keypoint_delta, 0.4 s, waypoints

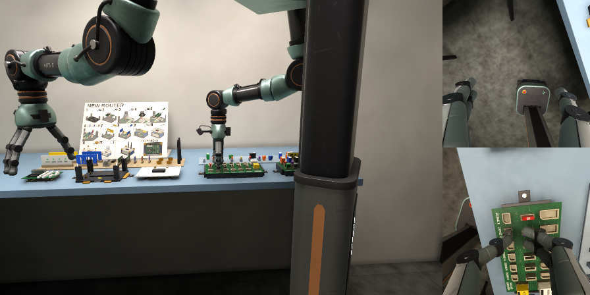R -14 277 1011, -1 100 -1, -2 1 100, 16, tips 0 -15 142, 12 18 147, -12 18 147. L -458 179 673, 0 100 0, 49 0 87, 126, tips 0 75 145, 12 -74 147, -12 -74 147. Base. Camera 334, 0 21 98, 100 1 0

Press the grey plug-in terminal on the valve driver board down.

R500503503503501492502499516t500488508i500500500m500500500 L499500504501501498501500498 B500500500
